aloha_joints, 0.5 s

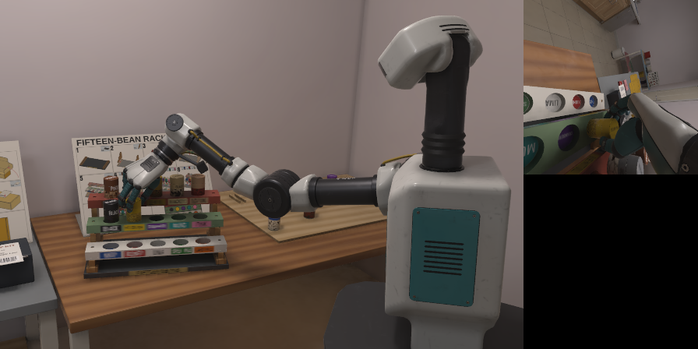R joints 75 10 49 37 -88 -85, 740 -249 158, 46 -12 -88, 24 97 0, 32, tips 15 22 124, 24 68 126, 6 70 125, -10 43 56, -22 42 51. Torso joints 290. Base. Camera 74 832 612, 28 -92 -28, -95 -30 4
[1.307, 0.169, 0.857, 0.648, -1.528, -1.476, 0.33, 0.015, 0.022, 0.124, 0.024, 0.068, 0.126, 0.006, 0.070, 0.125, -0.010, 0.043, 0.056, -0.022, 0.042, 0.051, 0.290, 0.000, 0.000, 0.000]

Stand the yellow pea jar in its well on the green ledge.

[1.300, 0.168, 0.847, 0.648, -1.514, -1.485, 0.18, 0.016, 0.040, 0.120, 0.023, 0.058, 0.124, 0.006, 0.061, 0.122, -0.010, 0.043, 0.055, -0.021, 0.041, 0.052, 0.290, 0.000, 0.000, 0.000]
